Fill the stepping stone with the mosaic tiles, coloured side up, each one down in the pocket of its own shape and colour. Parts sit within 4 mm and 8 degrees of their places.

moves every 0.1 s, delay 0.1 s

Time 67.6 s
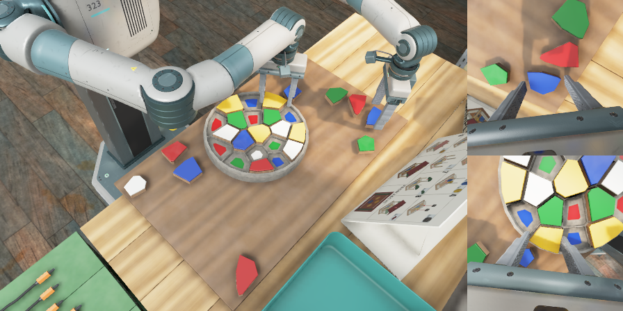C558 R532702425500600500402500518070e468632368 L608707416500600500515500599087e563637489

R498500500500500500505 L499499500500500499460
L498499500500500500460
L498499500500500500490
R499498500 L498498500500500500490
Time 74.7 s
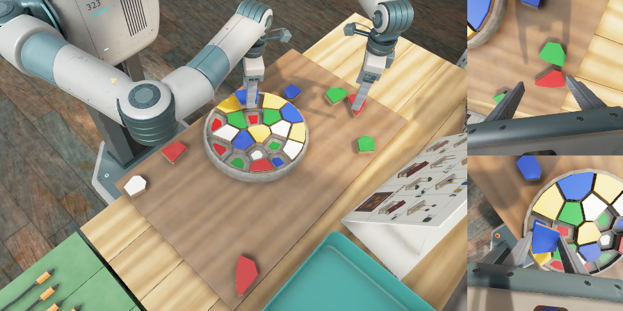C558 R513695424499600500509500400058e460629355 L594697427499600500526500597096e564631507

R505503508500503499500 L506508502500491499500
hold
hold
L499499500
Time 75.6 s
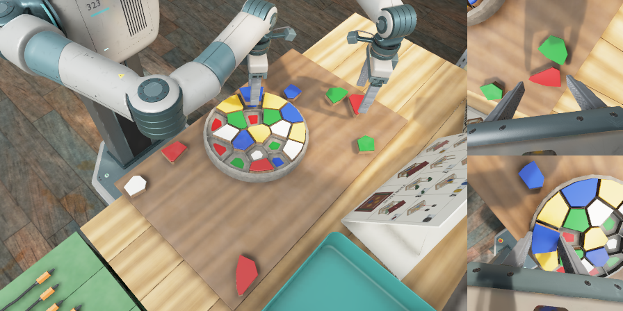C558 R515696427500600500505500400058e463630360 L597700428500600500514500599096e564633506

R498510501 L497516500
R499512501 L498519500
R499513500 L498518500
R499511500 L498513500
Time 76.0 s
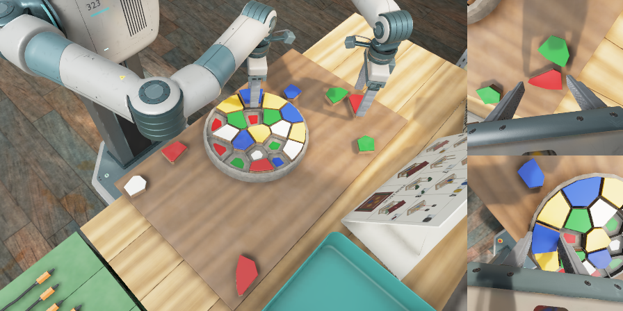C558 R515698427500600500505500400058e463631360 L596704428500600500514500599096e564635506

L499507500
R498503500500500500510 L499502500500500500460
R498500500500500500504 L499500500500500500460
L498499500500500500460
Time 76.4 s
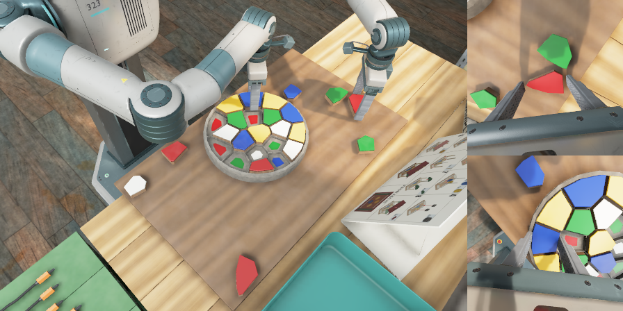C558 R515702427500600500505500400064e463633360 L596709428500600500514500599082e564637506

L498499500500500499490
L498498500500500499490
R499496500 L498493500500500500490
R499492500 L498486500
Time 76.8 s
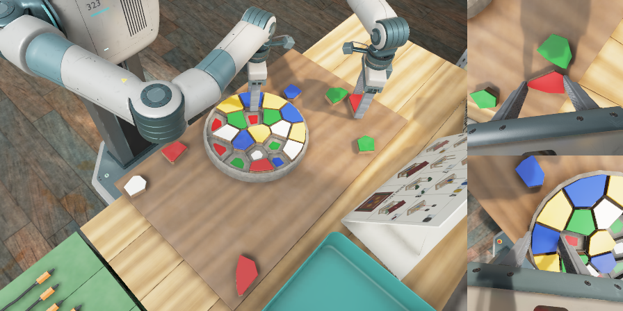C558 R515702427500600500505500400062e463634360 L596709428500600500514500599080e564637506

R499486500 L499476500
R498483499500499500503 L499469500
R498483495500498500500 L499465500e501483496
R497485487500495500500 L498466500500501500500
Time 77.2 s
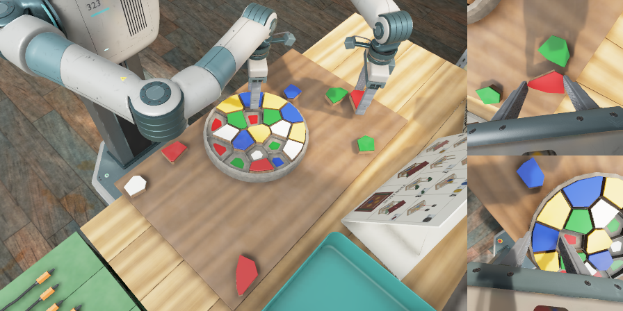C558 R515699427500600500506500400065e463631360 L596703428500600500514500599080e564635507

R497491471500490500500 L494474498500503500500
R496495454500484500500 L488483496500506500500
R495498436500478500500 L474491490500514500500
R494499424500474500500 L459495485500522500500
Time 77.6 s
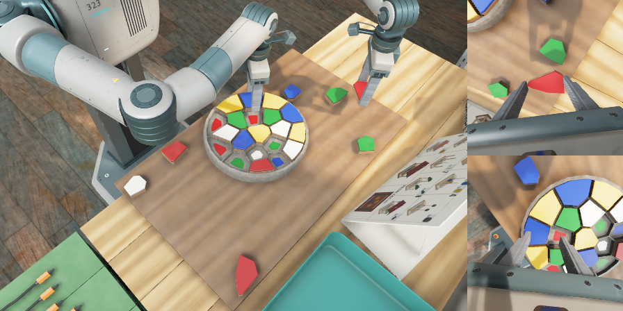C558 R515696419500600500516500401065e459629355 L595694427500600500517500599080e564630506

R494499418500472500500 L444497479500531500500
R493499416500471500500 L435499476501536500500
R494499416500471500500 L430499474501539500500e500501480
R494499415500470500500 L429499474500540501500e499500475
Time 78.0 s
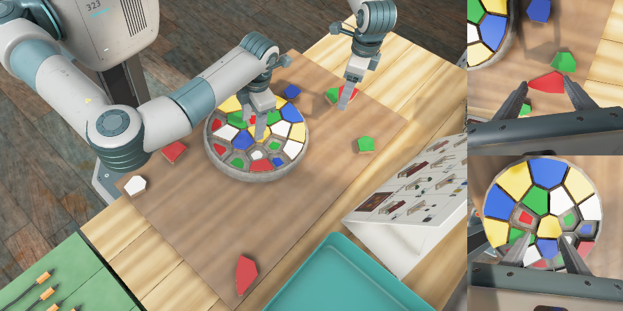C558 R514695392500600500546500411065e446630340 L579693421501600500547500588080e564630504

R494499415500470500500 L429498474500541501500e499500473
R493500416500470500500 L428499474500541501500e498501468
R493500416499471499500 L428499474500541501500e496500460
R494499416499471499500 L428499473500541501500
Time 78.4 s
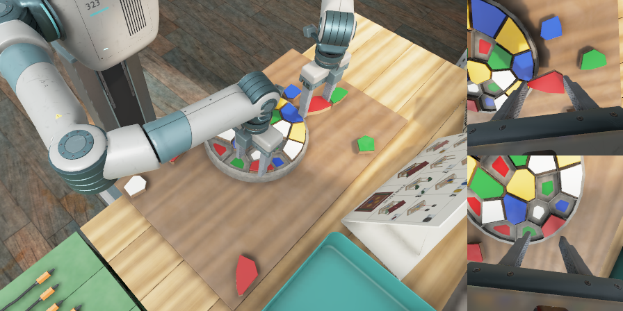C558 R512695363499600501574501433065e434630329 L555693411501600500583500556080e564630496

R494499416499470499500 L428499474500541501500
R494498416499470500500 L428498473500540500500
R494499416499470500500 L428498474500540500500
R494501418499471500500 L428499474500540500500e484499444
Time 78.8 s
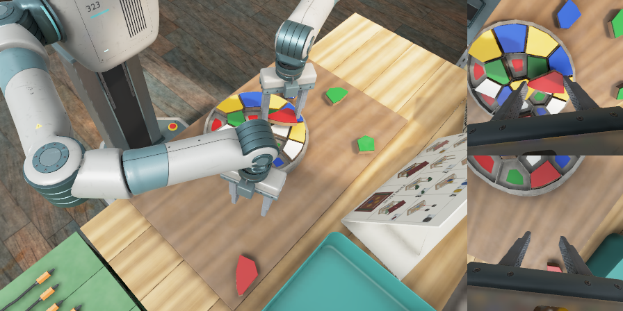C558 R510696333500600501593500462065e426630324 L531693402500600500599500510080e562630481

R495506424499473499500 L429500474500540501500
R495510435499477499500 L431500474500540501500
R497512453499483499500 L436503477500537501500
R498510471499489500500 L444505480500532501500
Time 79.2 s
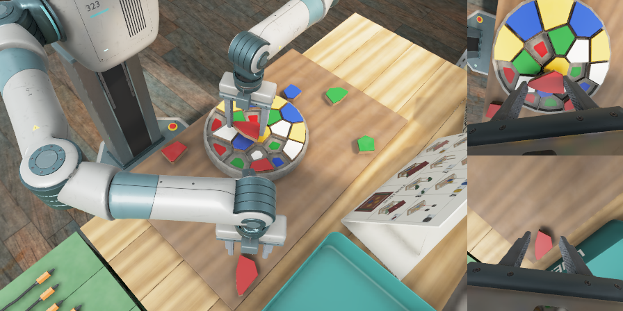C558 R509697307500600501600500493065e425631324 L506693392500600500593500463080e555630461

R500506487 L459506486500523500500
L474505492499514500500
L488502497499507500500
hold
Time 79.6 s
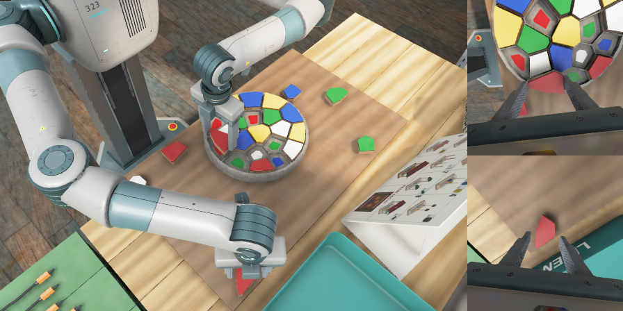C558 R508700298500600501600500503065e427632325 L491696386501600501577500436080e548631447

hold
hold
hold
hold
hold
